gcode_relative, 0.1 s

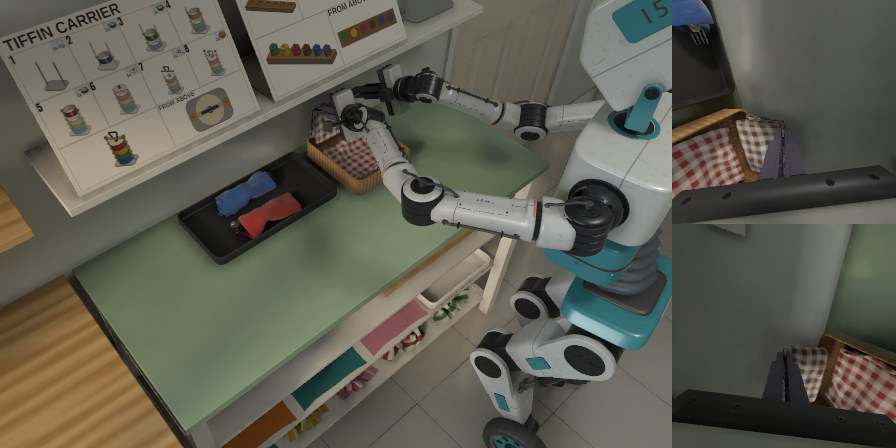R 783 -30 952, 89 -3 -45, -45 9 -89, 4. L 808 94 952, 83 -34 -44, 44 -8 89, 4. Base. Camera -41 1124 1942, 41 -53 -74, -79 -62 0

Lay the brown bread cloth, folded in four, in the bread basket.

T1 G91 G1 X-6.6 Y0.4 Z-0.9 A0.0 B0.0 C0.0 S0.0
T2 G91 G1 X-7.1 Y0.9 Z-1.0 A0.0 B0.0 C0.0 S0.9
